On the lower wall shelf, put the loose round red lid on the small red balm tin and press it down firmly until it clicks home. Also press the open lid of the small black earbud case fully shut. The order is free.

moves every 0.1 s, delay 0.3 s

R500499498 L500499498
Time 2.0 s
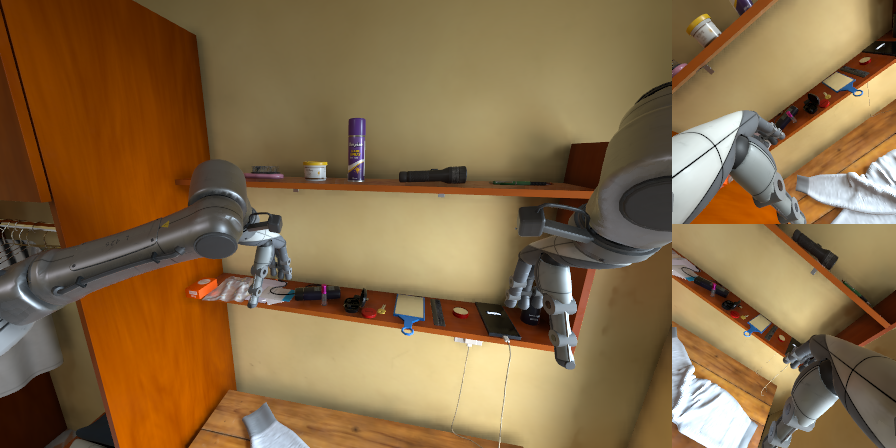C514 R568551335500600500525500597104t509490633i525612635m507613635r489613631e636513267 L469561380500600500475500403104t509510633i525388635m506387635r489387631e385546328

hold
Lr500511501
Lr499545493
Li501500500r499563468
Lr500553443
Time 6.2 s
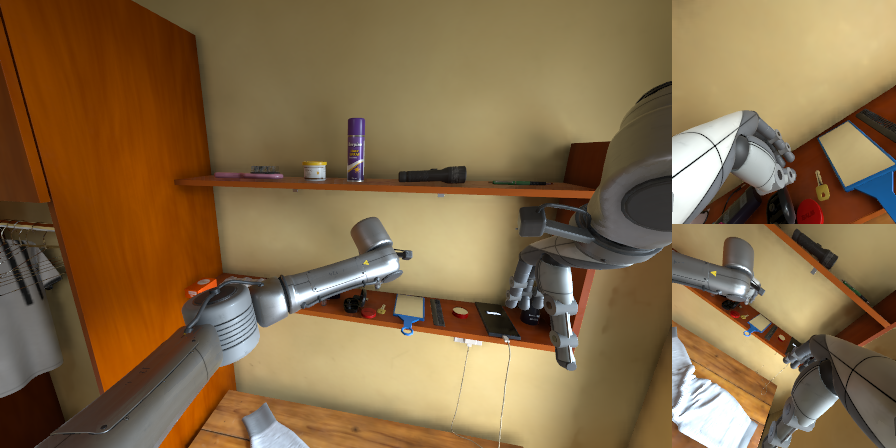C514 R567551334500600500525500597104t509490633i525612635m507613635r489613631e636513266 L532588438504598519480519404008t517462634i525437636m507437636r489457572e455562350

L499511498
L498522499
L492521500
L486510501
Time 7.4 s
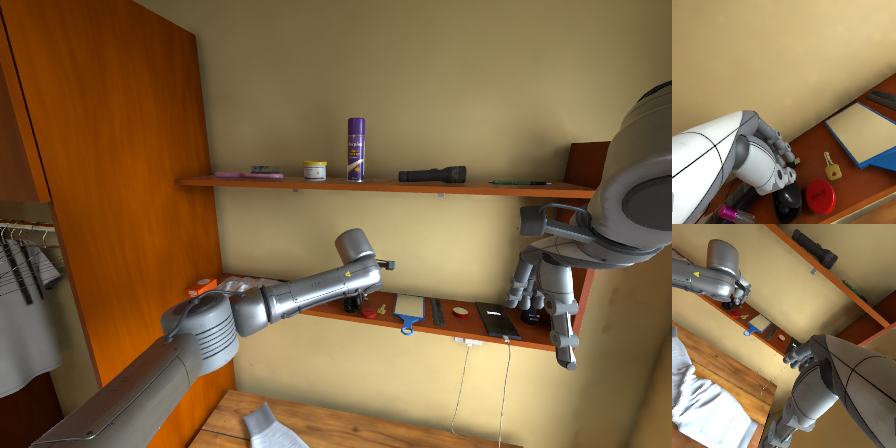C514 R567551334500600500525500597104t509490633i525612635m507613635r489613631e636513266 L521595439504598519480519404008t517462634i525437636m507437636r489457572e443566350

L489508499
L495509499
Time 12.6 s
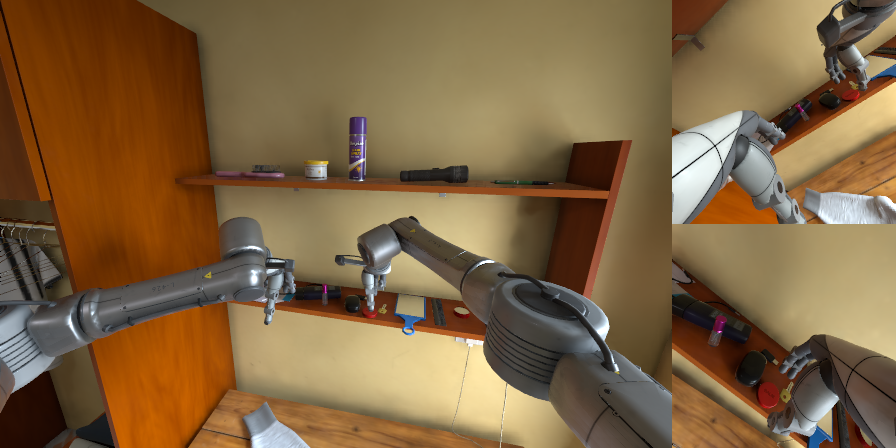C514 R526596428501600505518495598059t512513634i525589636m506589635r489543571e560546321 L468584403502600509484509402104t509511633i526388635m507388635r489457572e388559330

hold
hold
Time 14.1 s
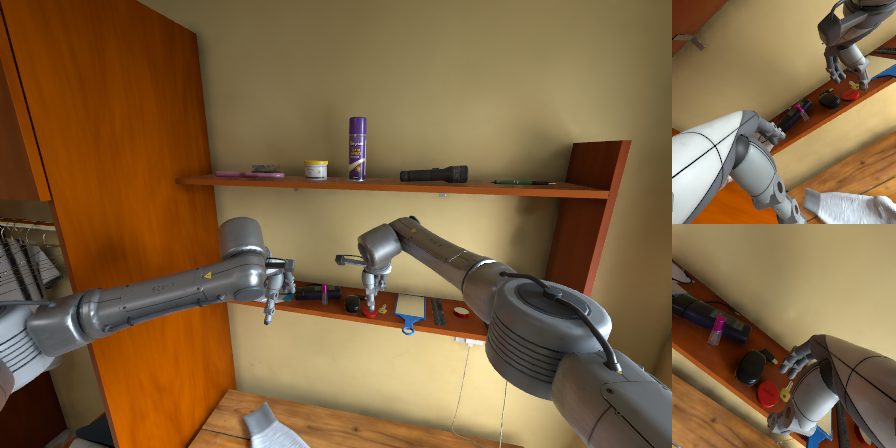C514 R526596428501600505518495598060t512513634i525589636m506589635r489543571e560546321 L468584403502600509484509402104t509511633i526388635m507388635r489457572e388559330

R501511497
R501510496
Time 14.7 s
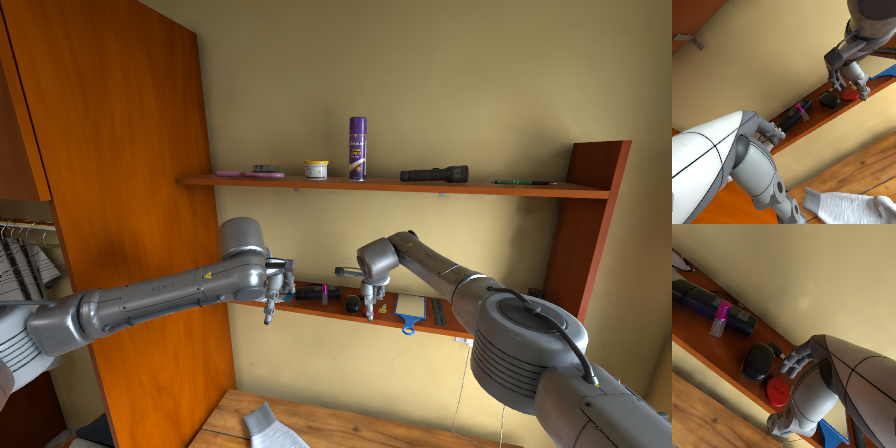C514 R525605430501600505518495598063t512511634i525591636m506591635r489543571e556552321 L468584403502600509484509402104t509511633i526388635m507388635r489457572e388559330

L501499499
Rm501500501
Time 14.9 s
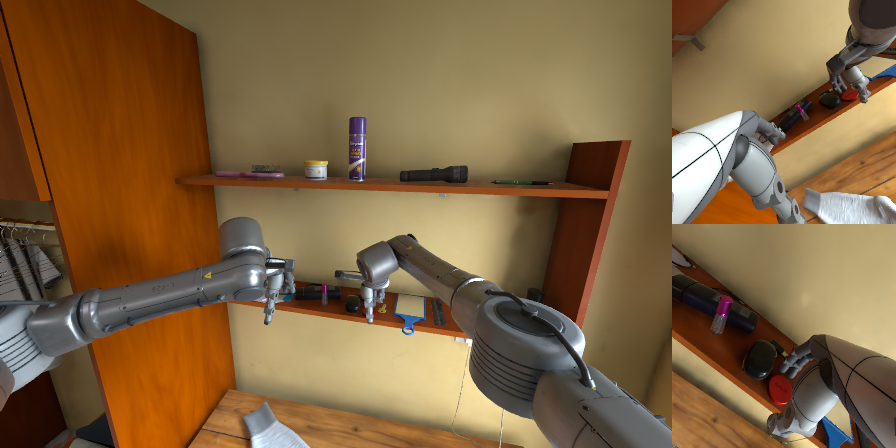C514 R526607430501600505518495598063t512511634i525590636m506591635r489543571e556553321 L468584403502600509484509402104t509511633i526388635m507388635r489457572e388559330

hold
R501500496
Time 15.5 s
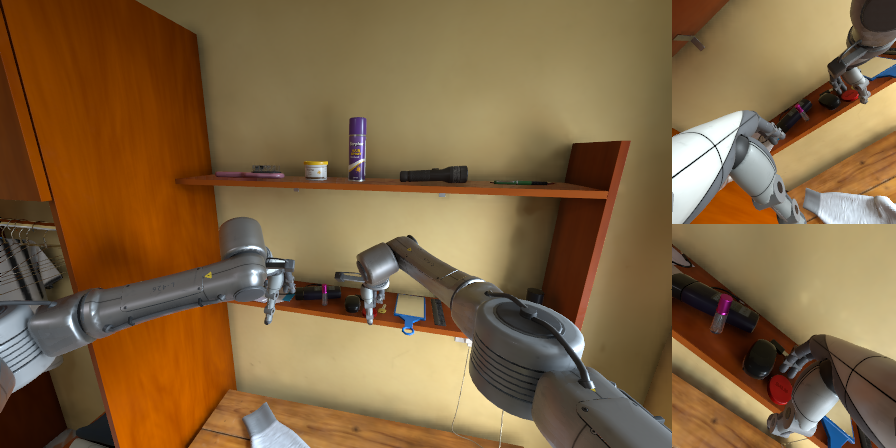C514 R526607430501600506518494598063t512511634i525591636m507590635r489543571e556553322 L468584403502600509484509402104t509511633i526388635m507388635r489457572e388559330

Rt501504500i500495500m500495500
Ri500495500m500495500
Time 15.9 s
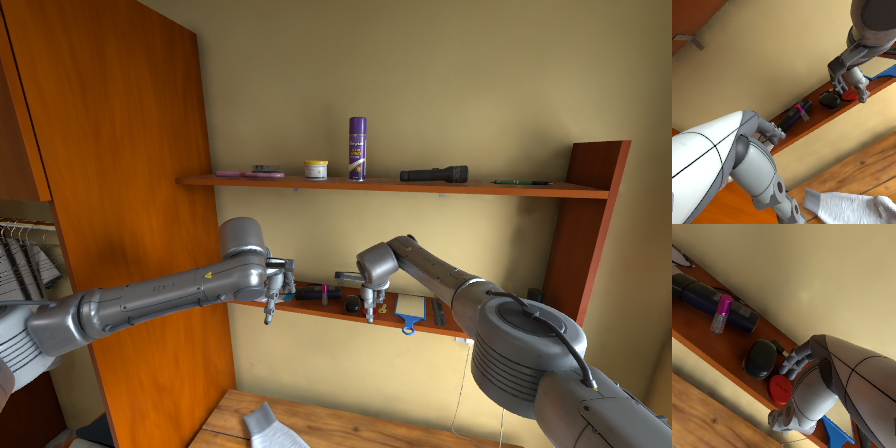C514 R526607430501600506518494598054t513516634i525587636m507586635r489543571e556552321 L468584403502600509484509402104t509511633i526388635m507388635r489457572e388559330

Rt501504500m500495500
Ri500494499m500495500
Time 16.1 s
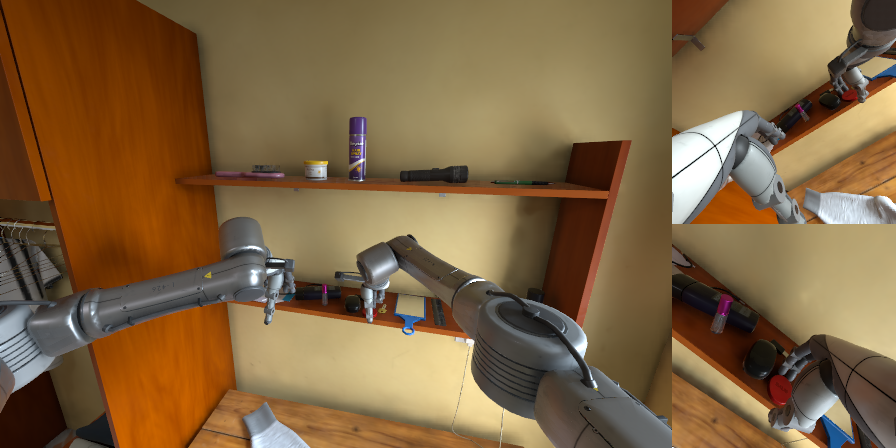C514 R526607430501600506518494598049t513518634i525584636m507583635r489543571e557552321 L468584403502600509484509402104t509511633i526388635m507388635r489457572e388559330

Rt500499500i500493499m500499500
Rm500501500
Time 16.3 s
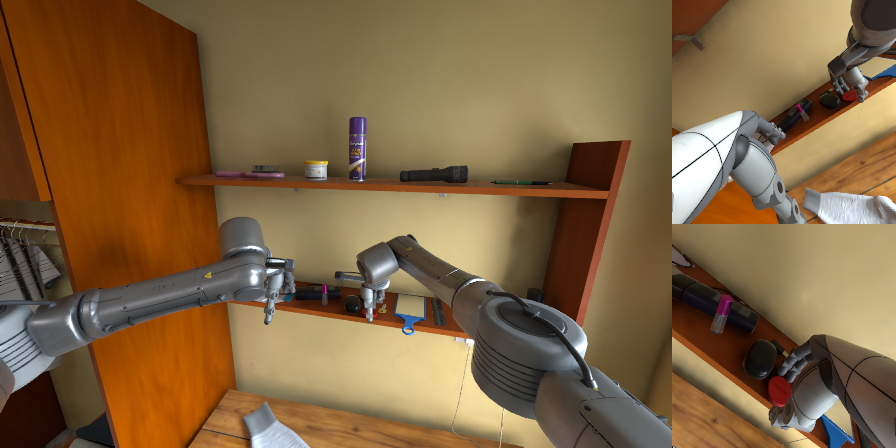C514 R526607430501600506518494598045t514520634i526583636m507580635r489543571e557552321 L468584403502600509484509402104t509511633i526388635m507388635r489457572e388559330

Rt500503500i500501500m500499500
Rr500500498
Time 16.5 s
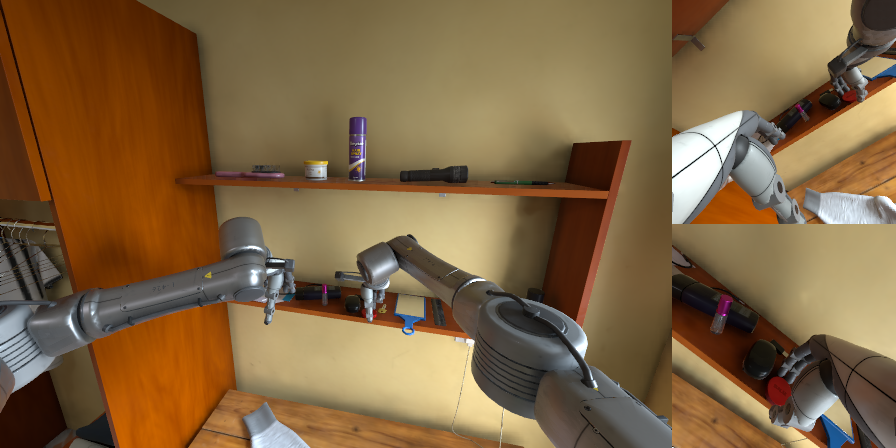C514 R526607430501600506518494598041t514521634i526579635m507578635r489543571e557552321 L468584403502600509484509402104t509511633i526388635m507388635r489457572e388559330

hold
Ri500499500m500498500r500501498
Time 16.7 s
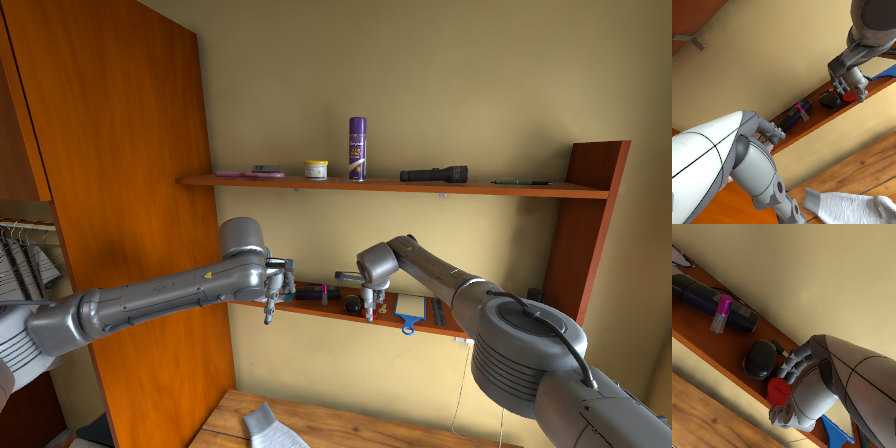C514 R526607430501600506518494598042t514520634i526577635m507578635r489543571e557552321 L468584403502600509484509402104t509511633i526388635m507388635r489457572e388559330

hold
Rr500500499
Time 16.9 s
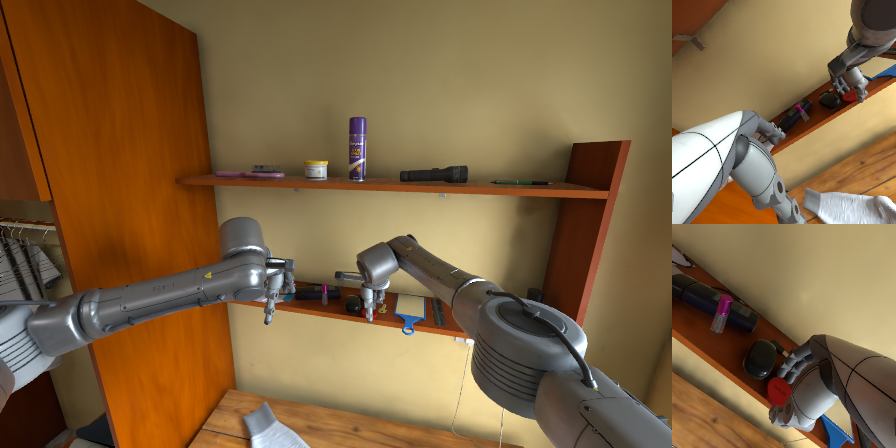C514 R526607430501600505518494598041t514522634i526579635m507579635r489543570e557552322 L468584403502600509484509402104t509511633i526388635m507388635r489457572e388559330

hold
R501498496
R501489496
R503479496
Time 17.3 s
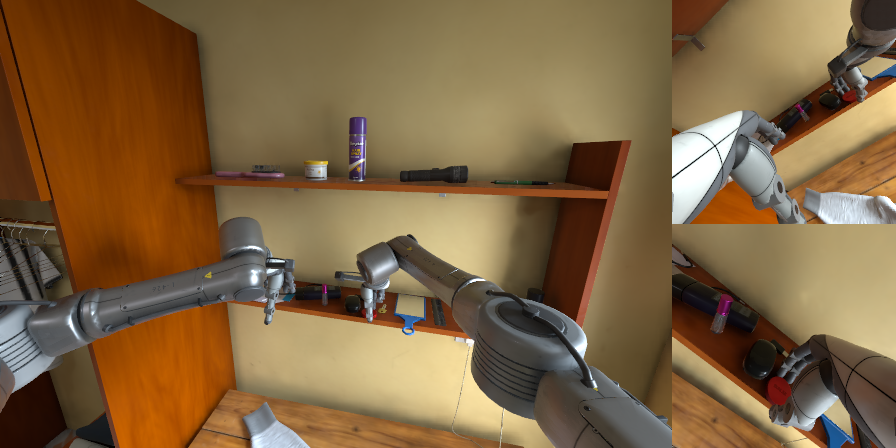C514 R526607430501600505518494598041t514522634i526579635m507579635r489544568e556552322 L468584403502600509484509402104t509511633i526388635m507388635r489457572e388559330

R510476496
R518481495500501500500
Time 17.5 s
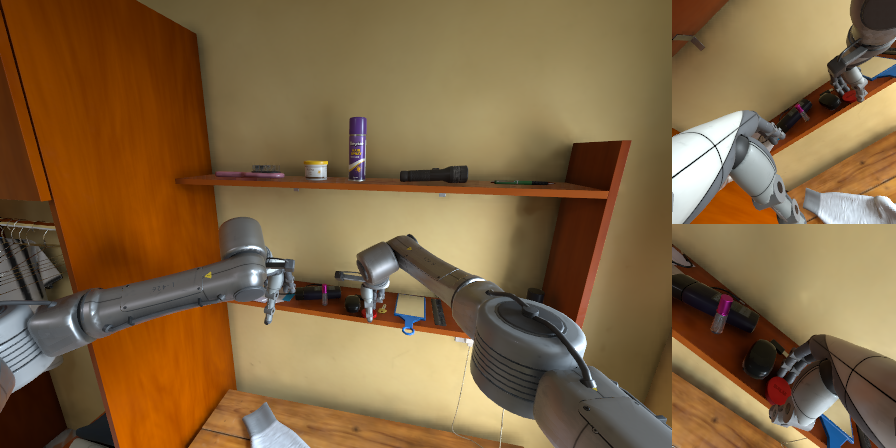C514 R526606430501600505518495598041t514522634i526579635m507578635r489544568e556552321 L468584403502600509484509402104t509511633i526388635m507388635r489457572e388559330

R529489496500502500500
R539495497500504500500
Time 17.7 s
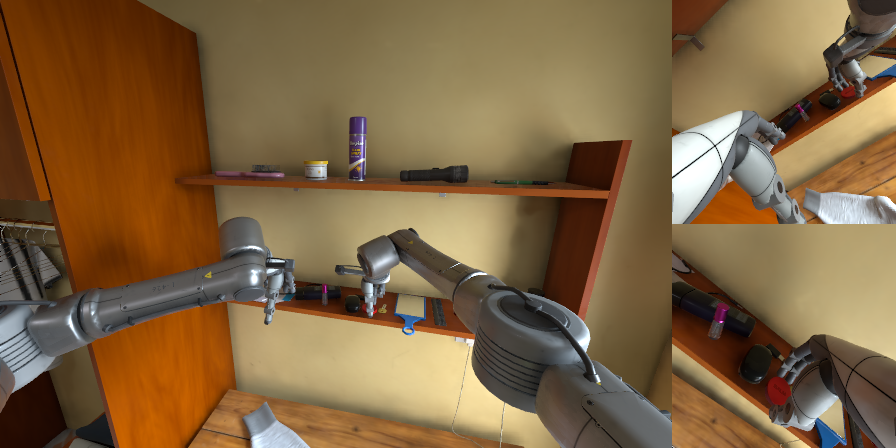C515 R526602430501600505518495598040t514522634i526579635m507578635r489544568e557550321 L468584403502600509484509402104t509511633i526388635m507388635r489457572e388559329

R548499497500505500500
R553499497500505500500
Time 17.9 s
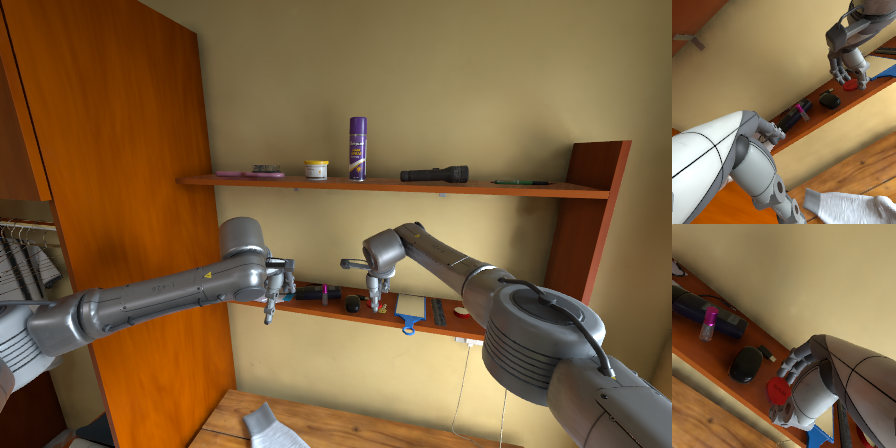C514 R531598430501600505519495598040t514522634i526579635m507578635r489544568e560548321 L468584403502600509484509402104t509511633i526388635m507388635r489457572e388559330

R556498497500505501500
R556498497500505501500
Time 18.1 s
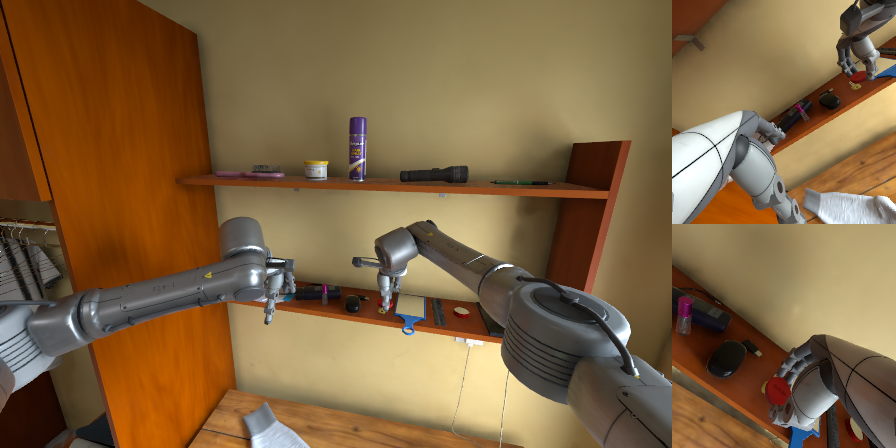C514 R539598430502600505522495597040t514522634i526579635m507578635r489544568e566548321 L468584403502600509484509402104t509511633i526388635m507388635r489457572e388559330

R556498497500505500500
R554499497500504500500
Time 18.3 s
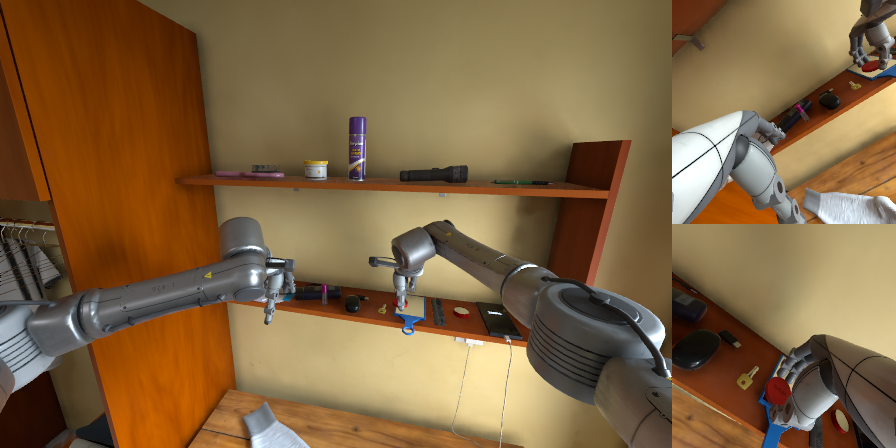C514 R550598430502600505526495596040t514522634i526579635m507578635r489544568e573547320 L468584403502600509484509402104t509511633i526388635m507388635r489457572e388559330

R552499498500504500500
R549498498500505500500
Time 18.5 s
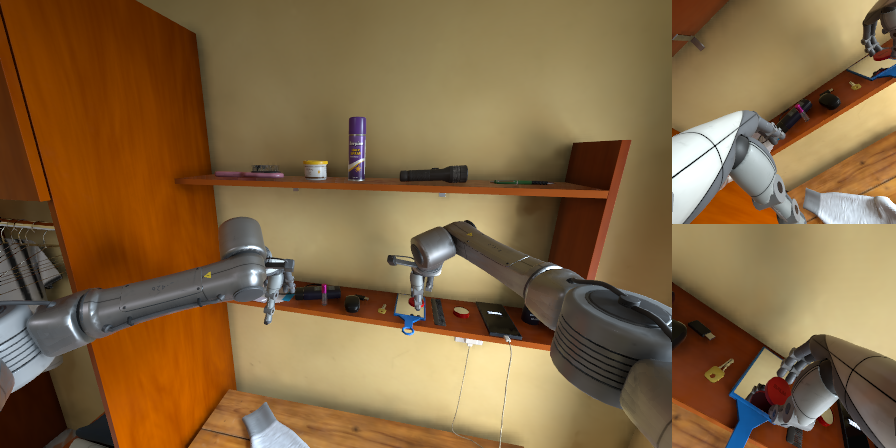C514 R562598430501600505529495595040t514522634i526579635m507578635r489544568e580547319 L468584403502600509484509402104t509511633i526388635m507388635r489457572e387559330

R542498497500504499500
R533499497500503499500
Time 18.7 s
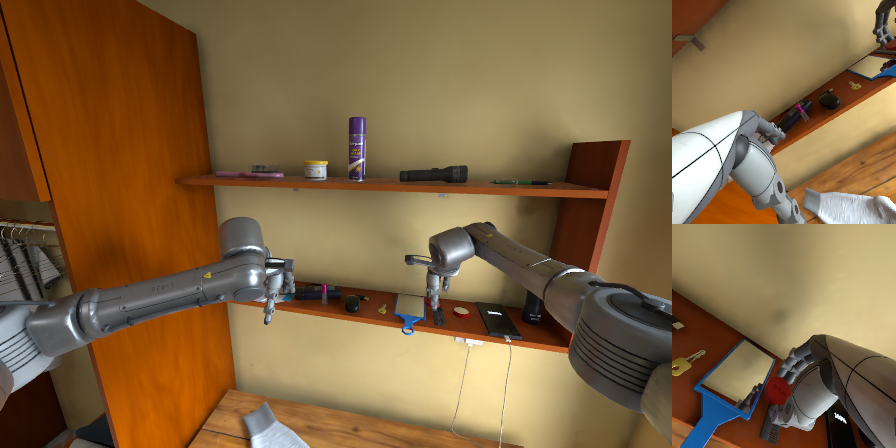C514 R574598430501600505532495595040t514522634i526579635m507578635r489544568e585548318 L468584403502600509484509402104t509511633i526388635m507388635r489457572e387559330

R521501496501502500500
R512503496
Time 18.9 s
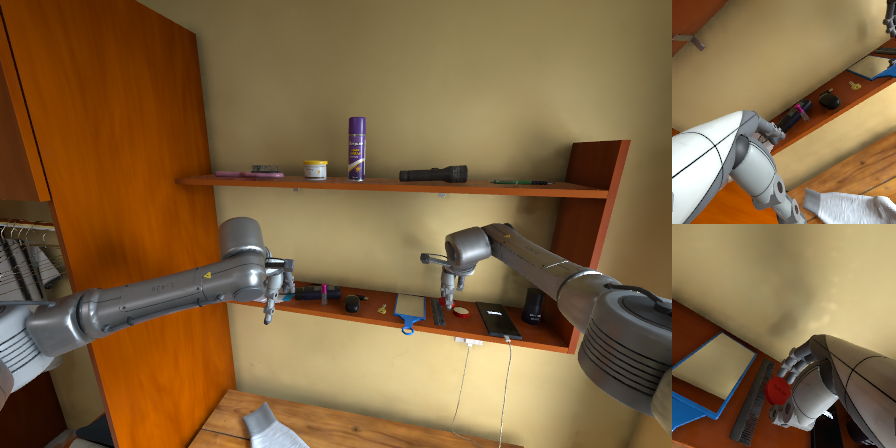C514 R584597430502600504536495593040t514522634i526579635m507578635r489544568e587548317 L468584403502600509484509402104t509511633i526388635m507388635r489457572e387559329

R506505496
R502507496
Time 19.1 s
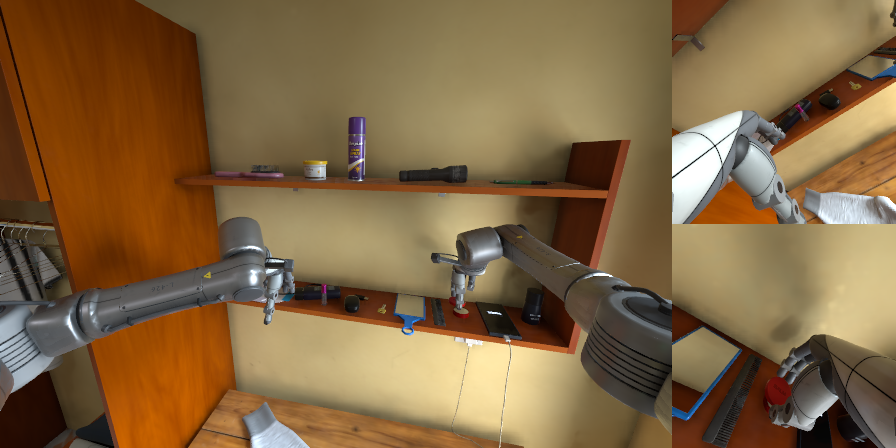C514 R590598431502600504537495593040t514522634i526579635m507578635r489544568e588549317 L468584403502600509484509402104t509511633i526388635m507388635r489457572e387559329

hold
hold
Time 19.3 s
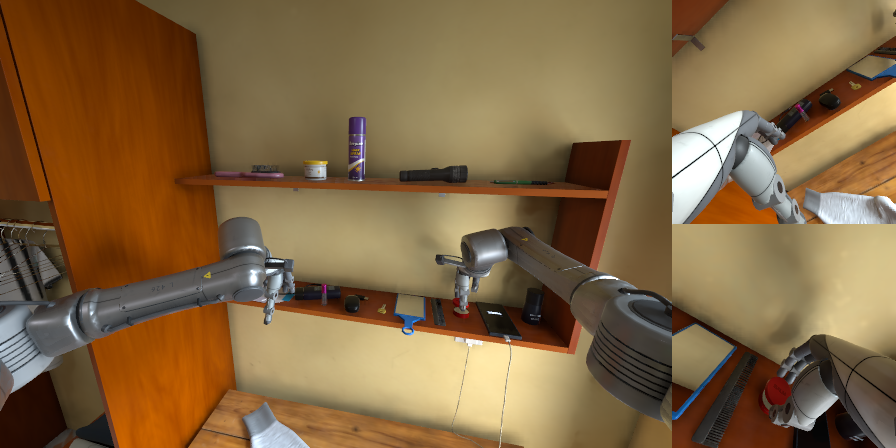C514 R592599430502600505537495593040t514522634i526579635m507578635r489544568e590549317 L468584403502600509484509402104t509511633i526388635m507388635r489457572e387559330

R500499496
hold
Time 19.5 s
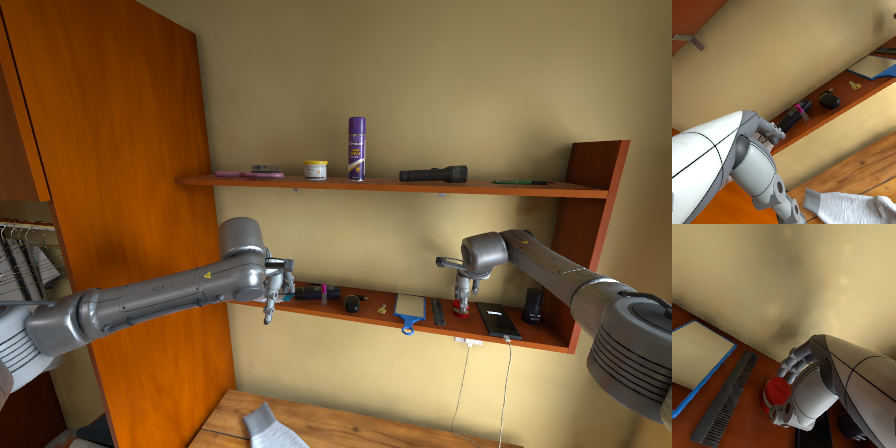C514 R592601430502600505537495593040t514522634i526579635m507578635r489544568e590550317 L468584403502600509484509402104t509511633i526388635m507388635r489457572e387559329

hold
hold
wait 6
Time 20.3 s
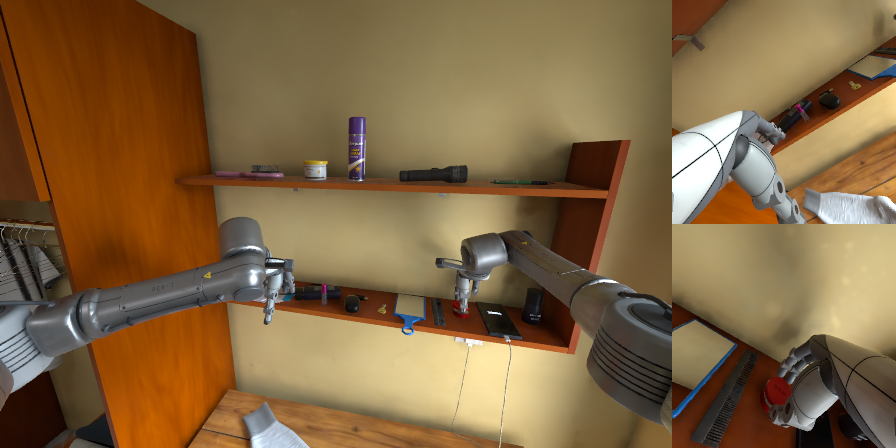C514 R592601430502600505537495593040t514522634i526579635m507578635r489544568e590550317 L468584403502600509484509402104t509511633i526388635m507388635r489457572e387559329

R501502495
R502504494
R502505494
R501505495
R500505496
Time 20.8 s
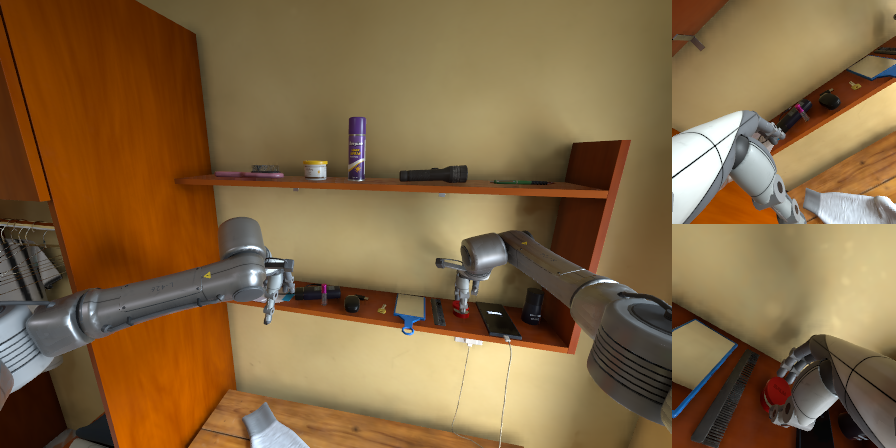C514 R592601430502600505538495593040t514522634i526579635m507578635r489544568e590551317 L468584403502600509484509402104t509511633i526388635m507388635r489457572e387559329

R500504496
hold
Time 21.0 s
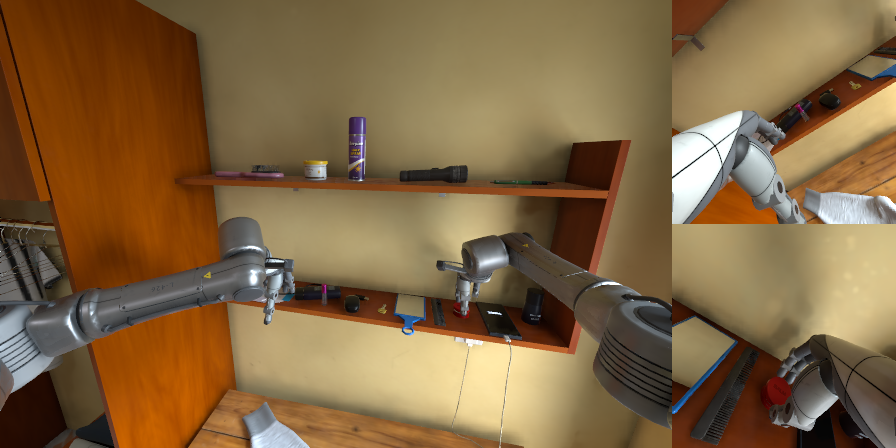C514 R592603430502600505538495593040t514522634i526579635m507578635r489544568e592552316 L468584403502600509484509402104t509511633i526388635m507388635r489457572e387559330

hold
R500500497
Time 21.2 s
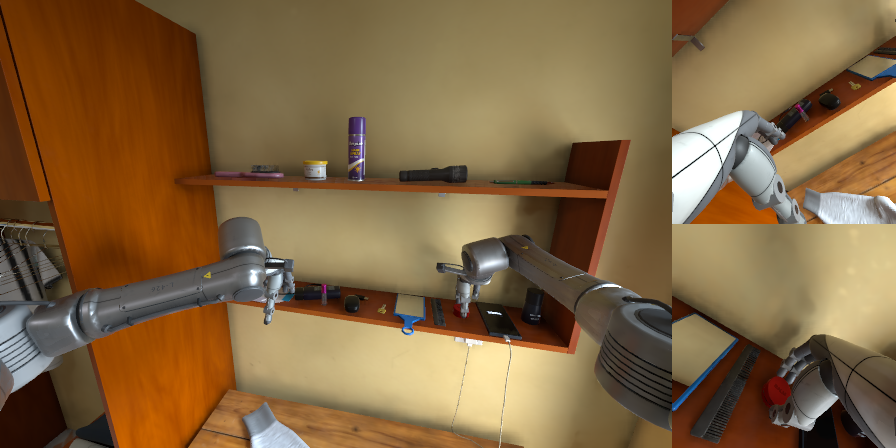C514 R592604430502600505538495593040t514522634i526579635m507578635r489544568e592552316 L468584403502600509484509402104t509511633i526388635m507388635r489457572e387559330

hold
hold
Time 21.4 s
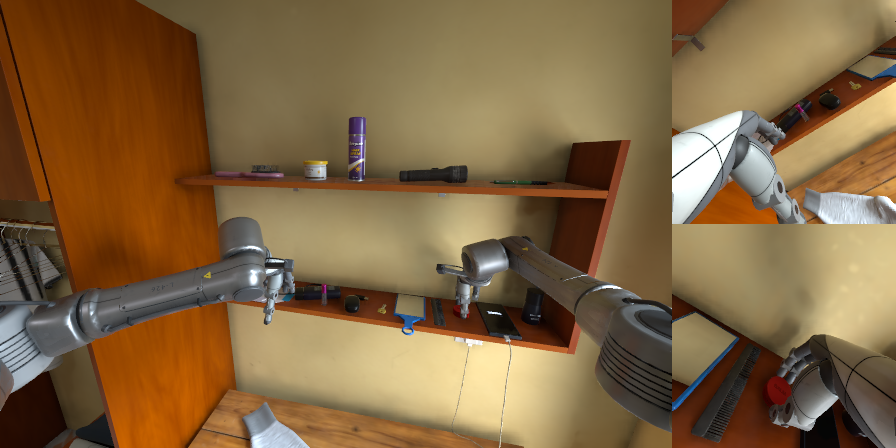C514 R592604430502600505538495593040t514522634i526579635m507578635r489544568e592552316 L468584403502600509484509402104t509511633i526388635m507388635r489457572e387559330

hold
Rt500501500m500499500
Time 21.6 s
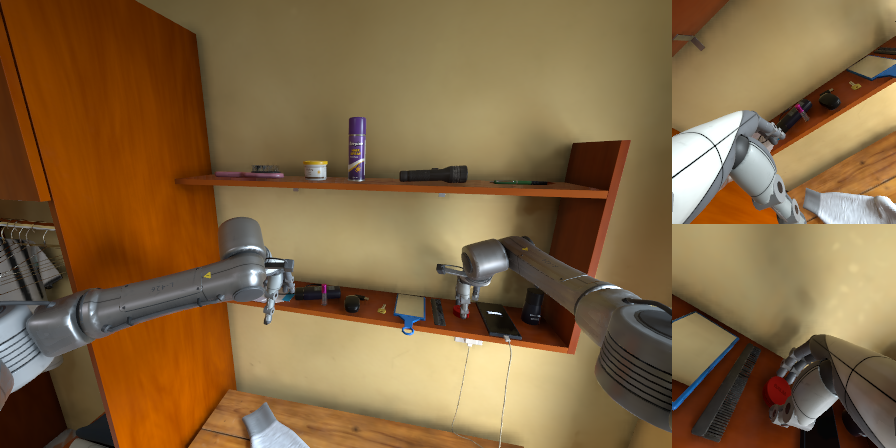C514 R592604430502600505538495593040t514522634i526579635m507578635r489544568e592552316 L468584403502600509484509402104t509511633i526388635m507388635r489457572e387559330

Rt500499500i500501500m500501500
hold
Rt500499500i500502500m500502500
Rt500499500
Rt500497500i500503500m500503500
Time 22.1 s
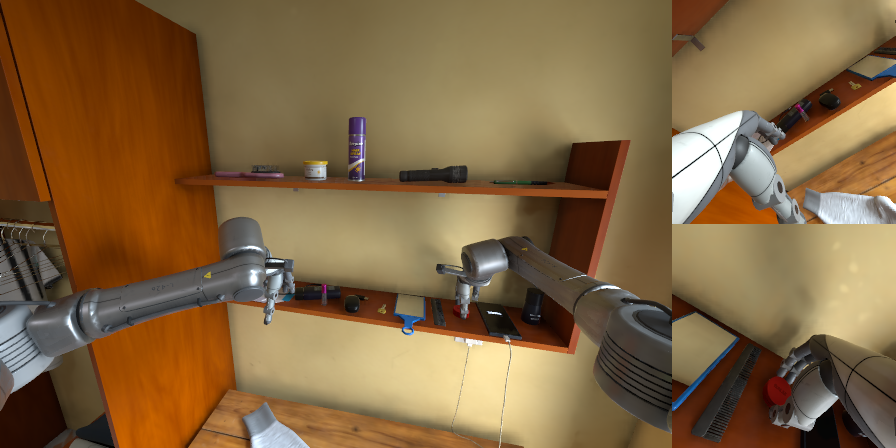C514 R592604430502600505537495593042t514521634i526579635m507578635r489544568e592552316 L468584403502600509484509402104t509511633i526388635m507388635r489457572e387559330

Ri500502500m500502500
Rt500499500i500501500m500502500r500500501
Rr500500502
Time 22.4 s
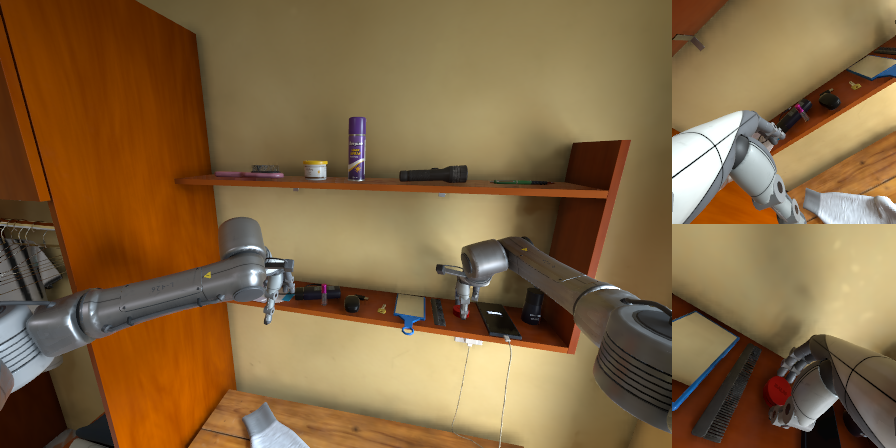C514 R592605430502600505537495593044t514520634i526581635m507580635r489544568e592552316 L468584403502600509484509402104t509511633i526388635m507388635r489457572e387559329

Rr500500502
R500494496r500500502
R500489496
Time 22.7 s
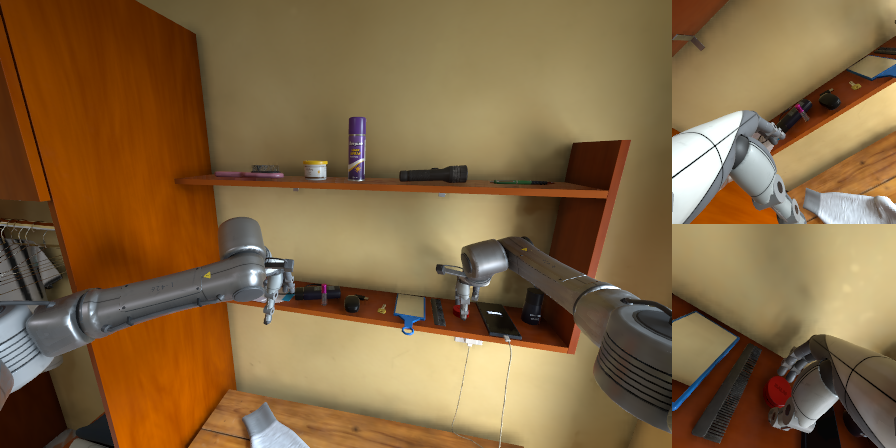C514 R592604430502600505538495593048t513518634i526583635m507582635r489544569e592552316 L468584403502600509484509402104t509511633i526388635m507388635r489457572e387559330

R501489496
R501493496t500502500i500498500m500498500
R501496496t501506500i500495500m500495500
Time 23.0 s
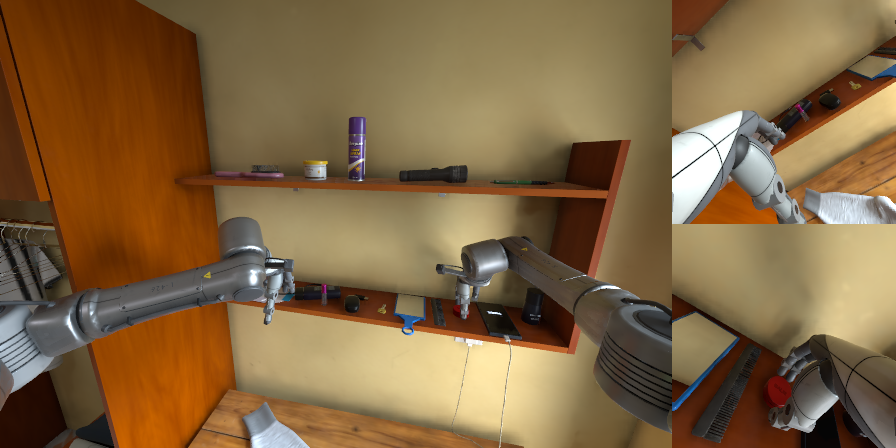C514 R592604430502600505538495593048t513519634i526583635m507582635r489544570e592552316 L468584403502600509484509402104t509511633i526388635m507388635r489457572e387559329

R500497496m500495500
Rt501505500i500495500m500495500
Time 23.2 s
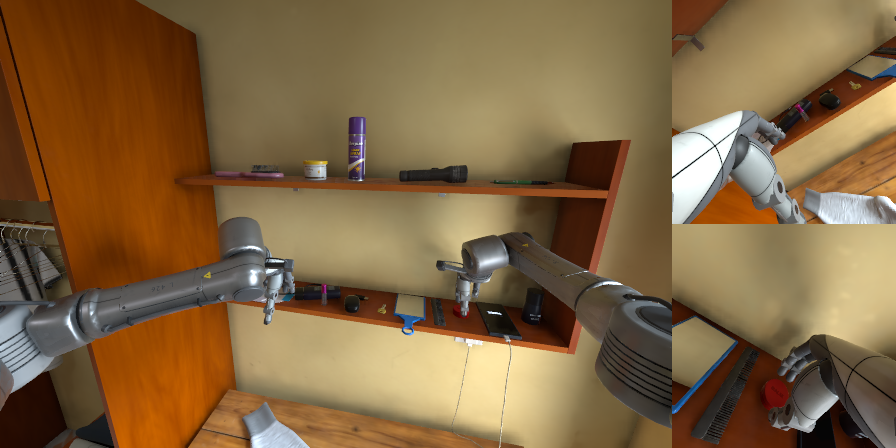C514 R592602430502600505537494593048t513519634i526583635m507582635r489544571e592551316 L468584403502600509484509402104t509511633i526388635m507388635r489457572e387559329

Rt501506500i500494500m500493500
Rt501508500i500491500m500491500
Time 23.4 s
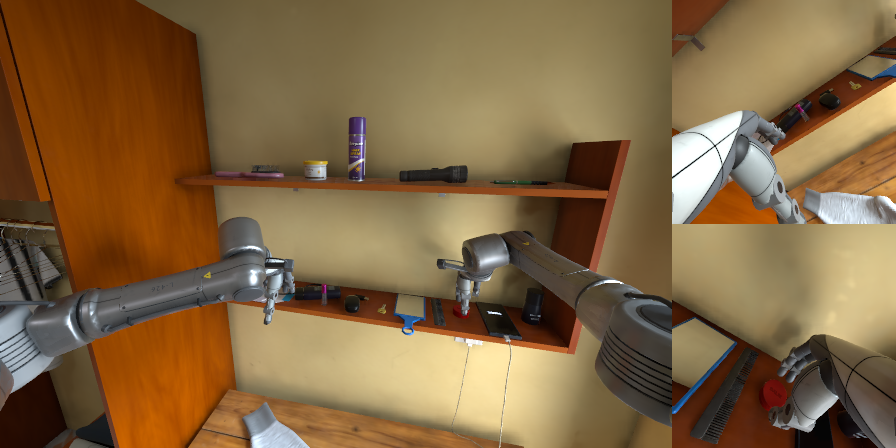C514 R592601430502600505537495593044t514521634i526580635m507580635r489544571e592550316 L468584403502600509484509402104t509511633i526388635m507388635r489457572e387559330

Rt502510500i500490500m500490500
Rt502510500m500494500
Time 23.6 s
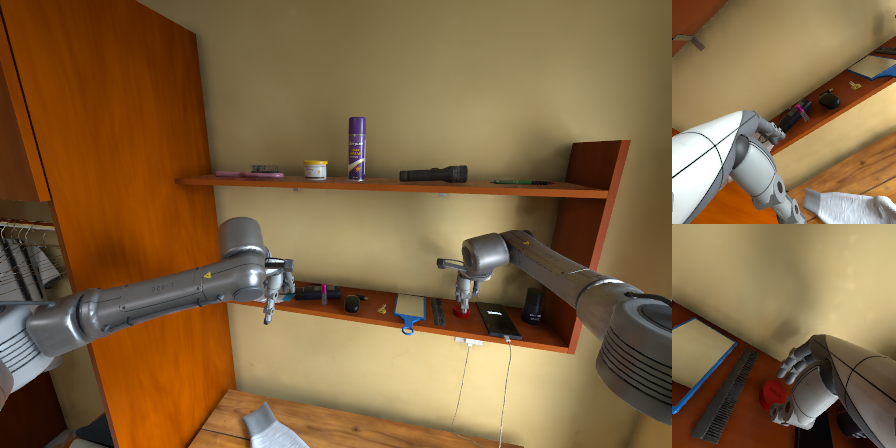C514 R592601430502600505538495593035t514525634i526577635m507576635r489544571e592550316 L468584403502600509484509402104t509511633i526388635m507388635r489457572e387559329

Rt501504500i500495500m500494500
Rt501504500i500496500
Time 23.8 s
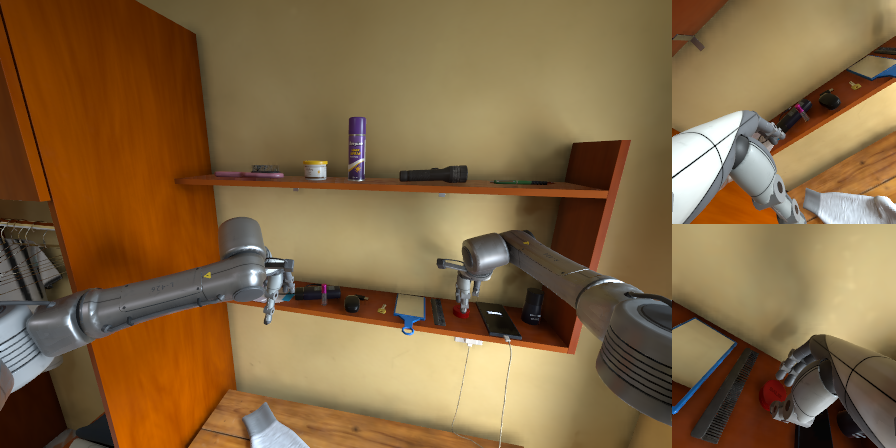C514 R592601430502600505538495593028t515528634i526573635m507572636r489544571e592550316 L468584403502600509484509402104t509511633i526388635m507388635r489457572e387559329

Rt501508497i499495499m500494498r500500499
Rt500501500i499499500m500499500r500500501
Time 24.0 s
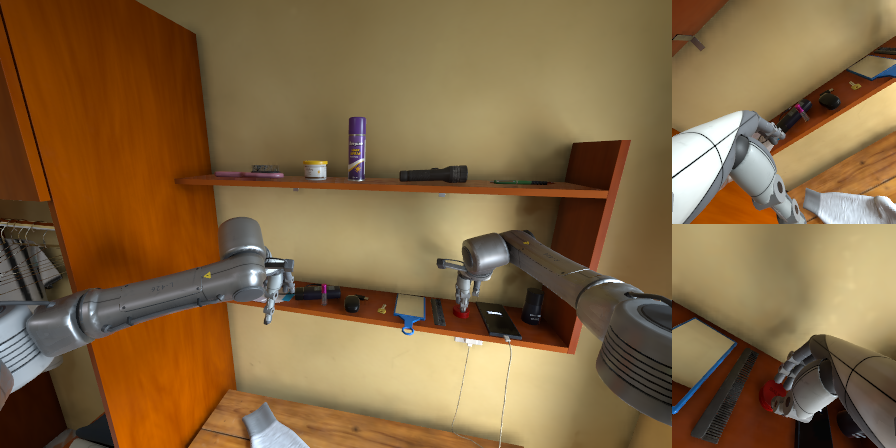C514 R592601430502600505537495593015t516535634i526567635m507566636r489544571e592550316 L468584403502600509484509402104t509511633i526388635m507388635r489457572e387559330

R501501496t500499500
R501505496i500501501r500500501
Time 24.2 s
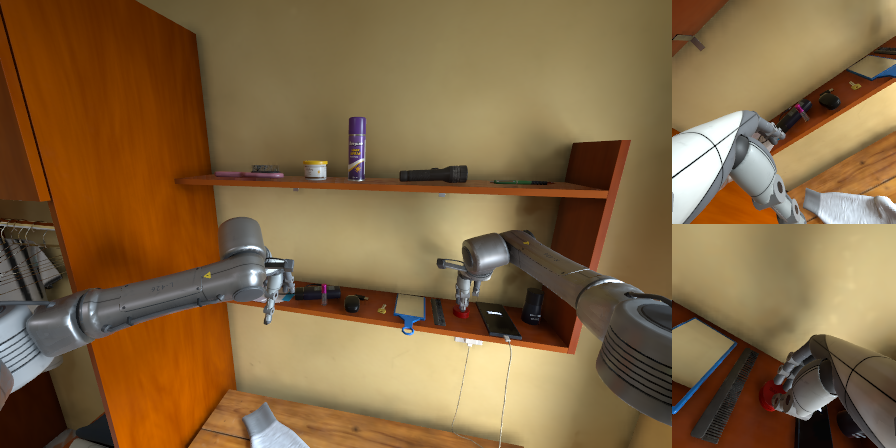C514 R592601430502600505538495593011t516537634i526564636m507563636r489544571e592550316 L468584403502600509484509402104t509511633i526388635m507388635r489457572e387559329

R501508496m500501500
R500509496
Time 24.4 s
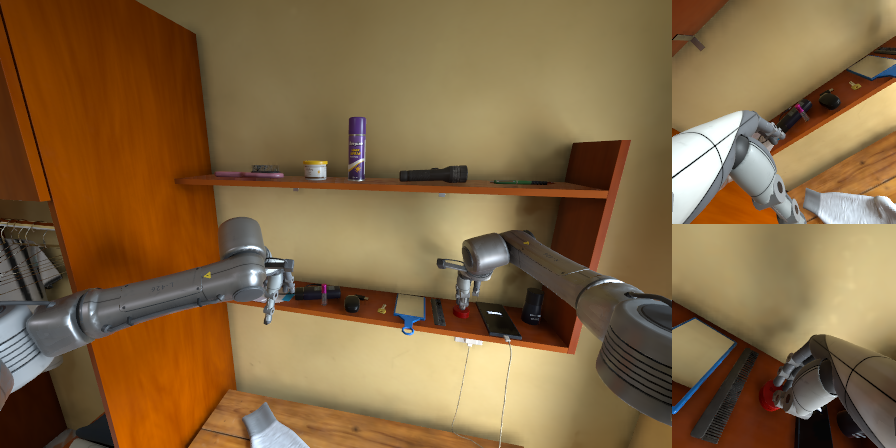C514 R592601430502600505538495593004t517541633i525562635m507561635r489544571e592550316 L468584403502600509484509402104t509511633i526388635m507388635r489457572e387559329

R500513497t500499501i500499499
R501517498
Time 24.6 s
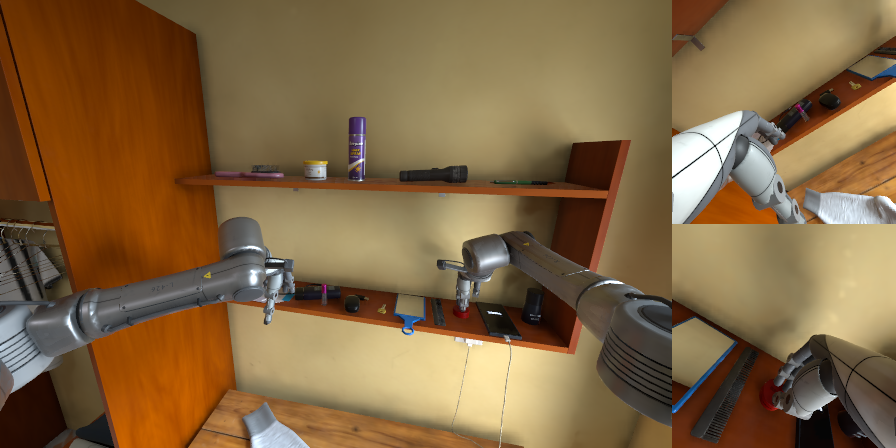C514 R592602430502600505538495593008t517539634i525563636m507562636r489544572e592551316 L468584403502600509484509402104t509511633i526388635m507388635r489457572e387559330

R501518498i500498499
R501518499
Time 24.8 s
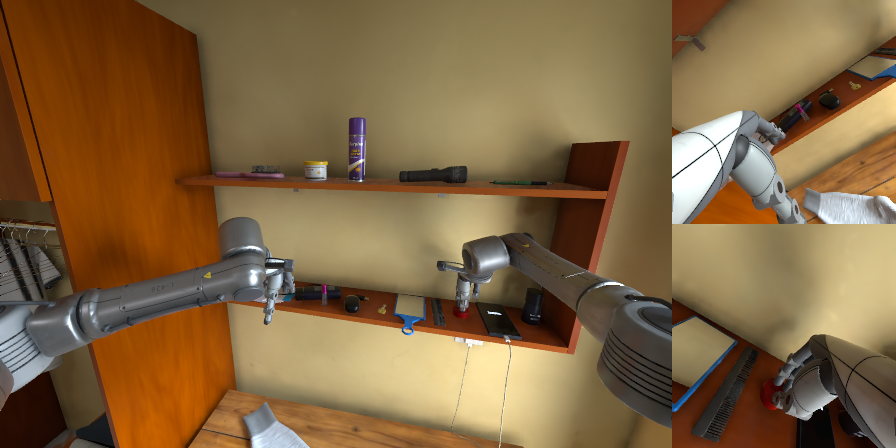C514 R592602430502600506538494592007t517540633i525564636m507563635r489544572e592552317 L468584403502600509484509402104t509511633i526388635m507388635r489457572e388559330

Rt500502500i500497500m500496499r500500498
Rt500507498i499495499m499493498r500500497
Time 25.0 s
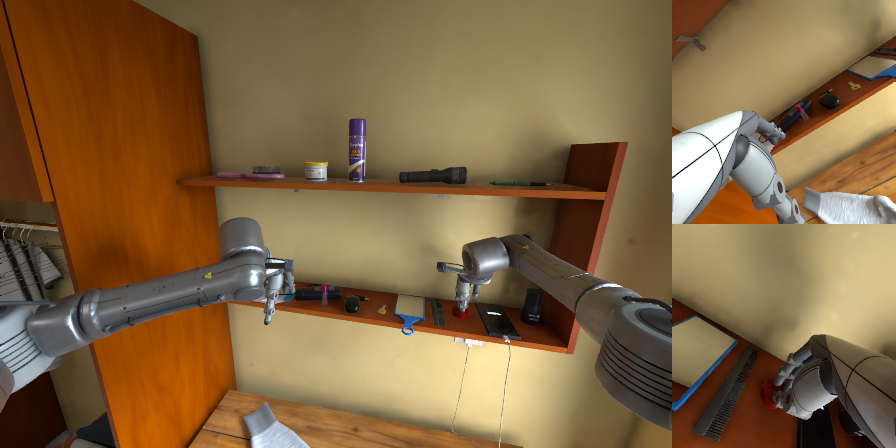C514 R592602430502600506537494593006t517541633i525563635m507563635r489544572e592552318 L468584404502600509484509402104t509511633i526388635m507388635r489457572e388559331

Rt501510496i499494498m499492497r500500497
R502511500t500508497i499495498m500496498r500500497
